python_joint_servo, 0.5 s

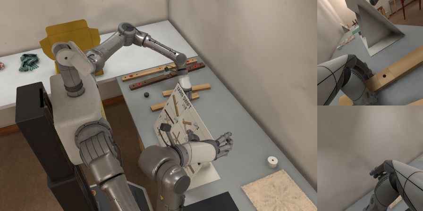R joints 12 62 55 129 -95 91 -93, 423 -369 456, 53 73 -43, 81 -59 0, 104, tips 9 -10 133, 25 112 135, 7 113 135, -11 113 131. L joints 72 63 -87 90 134 -52 -71, 598 257 17, -11 -5 -99, 1 100 -5, 34, tips 14 -24 134, 25 -74 135, 6 -74 135, -11 -74 132. Torso joints 690. Base. Camera 122 -864 1125, 20 70 -69, 94 -33 -6
right.servo_j([0.209, 1.086, 0.961, 2.260, -1.663, 1.591, -1.626])
right.gripper.move(0.104)
right.move_thumb(0.009, -0.010, 0.133)
right.move_index(0.025, 0.112, 0.135)
right.move_middle(0.007, 0.113, 0.135)
right.move_ring(-0.011, 0.113, 0.131)
left.servo_j([1.248, 1.106, -1.522, 1.570, 2.330, -0.910, -1.235])
left.gripper.move(0.034)
left.move_thumb(0.014, -0.024, 0.134)
left.move_index(0.025, -0.074, 0.135)
left.move_middle(0.006, -0.074, 0.135)
left.move_ring(-0.011, -0.074, 0.132)
torso.move(0.690)
base.move(0.000, 0.000, 0.000)

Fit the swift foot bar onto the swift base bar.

right.servo_j([0.207, 1.083, 0.963, 2.262, -1.663, 1.592, -1.627])
left.servo_j([1.290, 1.143, -1.512, 1.609, 2.337, -0.933, -1.192])
left.gripper.move(0.019)
left.move_thumb(0.019, -0.067, 0.117)
left.move_index(0.022, -0.049, 0.126)
left.move_middle(0.006, -0.061, 0.131)
left.move_ring(-0.011, -0.067, 0.130)
torso.move(0.691)
